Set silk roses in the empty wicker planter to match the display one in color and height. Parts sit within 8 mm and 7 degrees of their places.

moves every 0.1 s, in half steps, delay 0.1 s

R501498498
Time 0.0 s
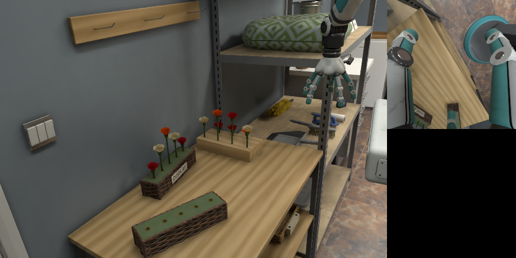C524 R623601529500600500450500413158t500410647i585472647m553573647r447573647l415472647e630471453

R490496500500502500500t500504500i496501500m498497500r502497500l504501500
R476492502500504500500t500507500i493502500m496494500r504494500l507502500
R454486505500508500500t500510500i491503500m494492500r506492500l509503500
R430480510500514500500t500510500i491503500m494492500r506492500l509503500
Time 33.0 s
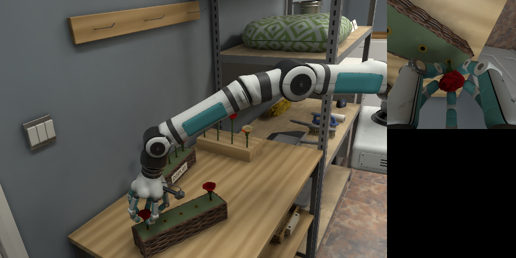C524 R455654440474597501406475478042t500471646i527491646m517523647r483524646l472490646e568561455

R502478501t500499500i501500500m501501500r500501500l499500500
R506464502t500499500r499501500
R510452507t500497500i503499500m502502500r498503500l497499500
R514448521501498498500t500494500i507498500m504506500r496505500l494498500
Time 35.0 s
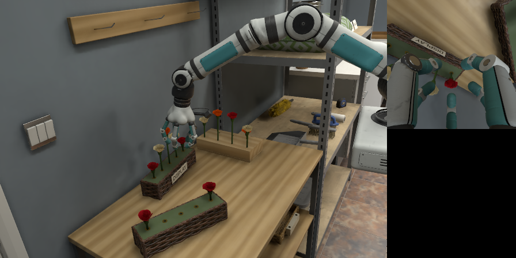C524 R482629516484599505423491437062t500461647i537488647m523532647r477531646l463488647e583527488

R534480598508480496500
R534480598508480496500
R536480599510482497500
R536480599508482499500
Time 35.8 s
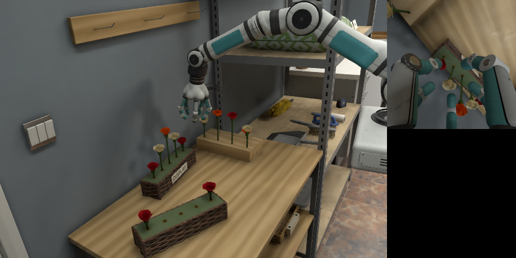C524 R496621560485598511446501416062t500461647i537488647m523532647r477531646l463488647e590526505

R537480597507482498500
R534482598507484500500
R533492599507484500500
R530504597507484500500
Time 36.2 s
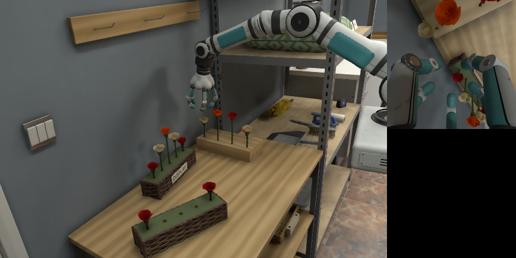C524 R504617581485598514458506410062t500461647i537488647m523532647r477531646l463488647e593530514

R521528588507486500500
R513550577507488500500
R503568557504490501500
R496574539504490501500
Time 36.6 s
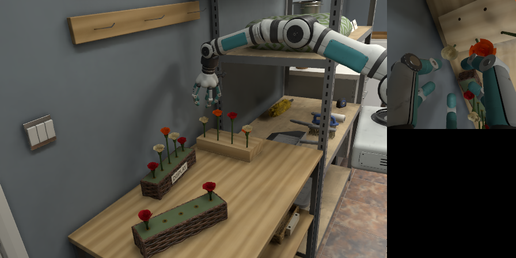C524 R508623601483597516468511406062t500461647i537488647m523532647r477531646l463488647e593542524

R492560521504492501500
R496540509503496502500
R499518502
hold
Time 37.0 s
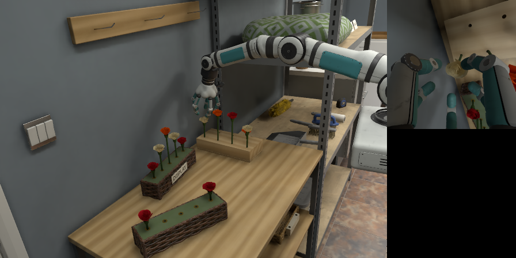C524 R507637608482597517474512404062t500461647i537488647m523532647r477531646l463488647e591554528

hold
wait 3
R502498497
hold
hold
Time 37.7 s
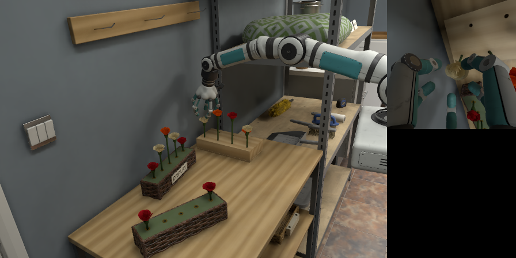C524 R506638607482597518474513404062t500461647i537488647m523532647r477531646l463488647e591554528

hold
R504506498500500503500
R504518498500500507500
R506528499500500507500
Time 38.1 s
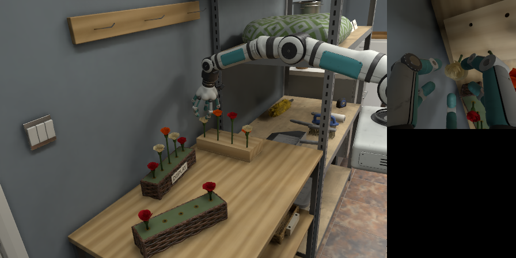C524 R506639607480596518473512404062t500461647i537488647m523532647r477531646l463488647e591554528

R506534499t500502500i498501500m498498499r501499500l502501500
R504532498500500503500t500505500i495502500m496495499r503496500l505502500
R501522498t500508500i492503500m494492500r505493500l508503500
R503510500t500510500i490503500m493491500r506491500l510503500
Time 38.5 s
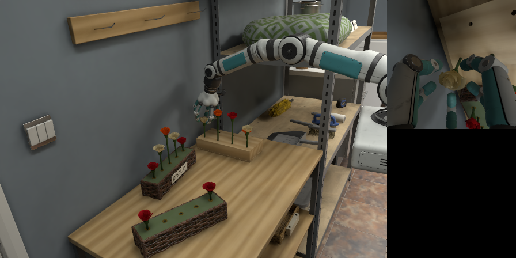C524 R507646607477596518473511404055t500465647i534489647m521529646r479529646l466489647e592554529

Rt500503500i498501500m499498500r501498500l502501500
Rt500503499i495501498m498496498r503496498l506502498
Rt500504497i495502497m497496497r504494497l508502496
Rt500507497i493502497m496494497r505493497l509503496
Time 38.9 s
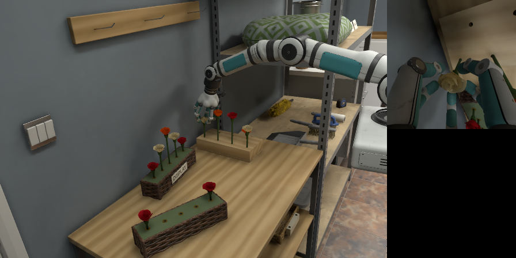C524 R507647607477596518473511404044t500470647i527491646m517523646r482525646l471491647e592555529

R502496497t500506498i494502498m496495498
R504482498l508502497
R504466498
R507440498
R508426496
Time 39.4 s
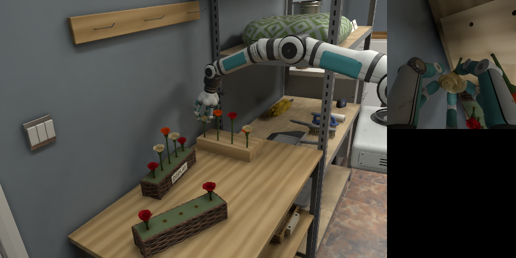C524 R507644607477596518473511404043t500470646i526492646m517523646r483524646l471491646e592553528

R510418487
R512420471
R507432443
R504450418500500497500
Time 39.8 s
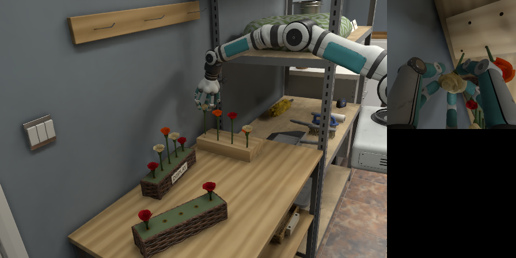C524 R509627604477596518473511404043t500470646i526492646m517523646r483524646l471491646e595541525

R499470402
R493486395
R492496394
R490500396
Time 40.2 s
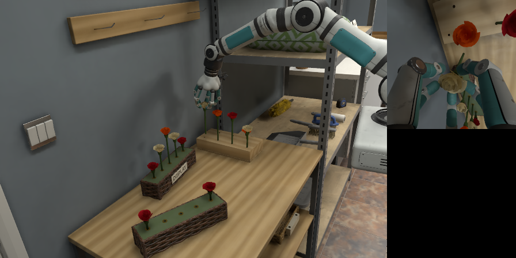C524 R508620584478596518473512404043t500470646i526492646m517523646r483524646l471491646e597524513

R489500394
R489500394498500499500
R490500396r503493497l508501498
R490502396500500497500
